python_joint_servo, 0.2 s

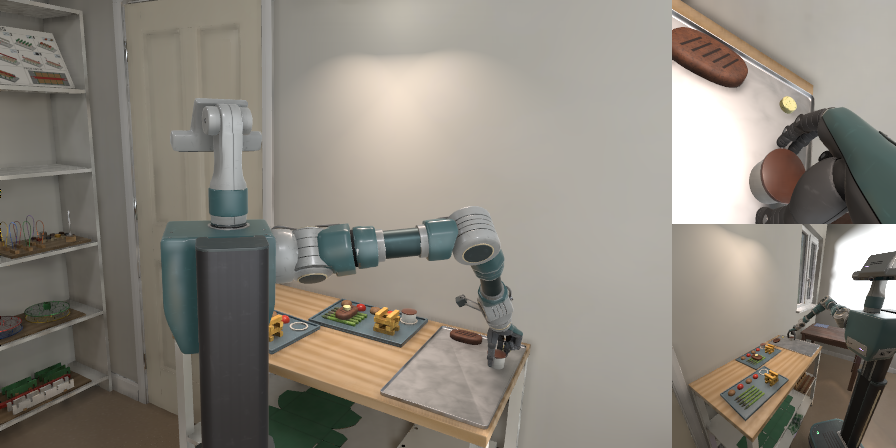R joints 53 109 -106 79 79 -8 49, 215 -745 32, 3 1 -100, 58 -82 1, 64, tips 15 7 124, 24 86 126, 6 86 126, -9 41 66, -21 39 60. Torso joints 751. Base. Camera -922 28 691, 95 -24 -22, -24 -97 3
arm.servo_j([0.932, 1.900, -1.858, 1.382, 1.378, -0.147, 0.852])
arm.gripper.move(0.064)
arm.move_thumb(0.015, 0.007, 0.124)
arm.move_index(0.024, 0.086, 0.126)
arm.move_middle(0.006, 0.086, 0.126)
arm.move_ring(-0.009, 0.041, 0.066)
arm.move_little(-0.021, 0.039, 0.060)
torso.move(0.751)
base.move(0.000, 0.000, 0.000)

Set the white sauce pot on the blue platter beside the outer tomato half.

arm.servo_j([0.938, 1.897, -1.867, 1.379, 1.362, -0.144, 0.868])
arm.move_thumb(0.015, 0.008, 0.124)
arm.move_middle(0.006, 0.085, 0.126)
